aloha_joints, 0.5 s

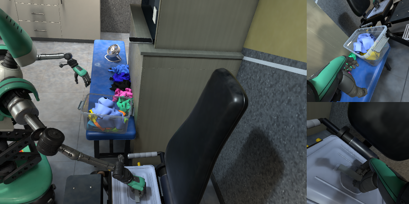R joints 69 78 -74 52 108 -27 -10, 530 -707 115, -1 0 -100, 91 -42 0, 6, tips 15 33 124, 21 55 126, 4 54 124, -12 59 122, -27 58 110. L joints 57 57 -36 97 88 -61 -39, 596 233 207, 5 -6 -100, -52 85 -8, 73, tips 15 -3 124, 21 -91 125, 4 -91 125, -13 -91 122, -28 -93 108. Torso joints 69. Base. Camera 45 -1360 1300, 50 64 -59, 83 -55 11
[0.997, 0.998, -0.637, 1.694, 1.536, -1.068, -0.680, 0.76, 0.015, -0.003, 0.124, 0.021, -0.091, 0.125, 0.004, -0.091, 0.125, -0.013, -0.091, 0.122, -0.028, -0.093, 0.108, 1.213, 1.365, -1.300, 0.901, 1.878, -0.475, -0.181, 0.07, 0.015, 0.033, 0.124, 0.021, 0.055, 0.126, 0.004, 0.054, 0.124, -0.012, 0.059, 0.122, -0.027, 0.058, 0.110, 0.069, 0.000, 0.000, 0.000]

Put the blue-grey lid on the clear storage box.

[0.997, 0.999, -0.637, 1.694, 1.536, -1.067, -0.680, 0.76, 0.015, -0.003, 0.124, 0.020, -0.091, 0.125, 0.004, -0.091, 0.125, -0.013, -0.091, 0.122, -0.028, -0.093, 0.108, 1.269, 1.457, -1.273, 1.013, 1.776, -0.552, -0.084, 0.00, 0.017, 0.039, 0.123, 0.021, 0.050, 0.124, 0.004, 0.054, 0.124, -0.012, 0.058, 0.121, -0.027, 0.058, 0.109, 0.069, 0.000, 0.000, 0.000]
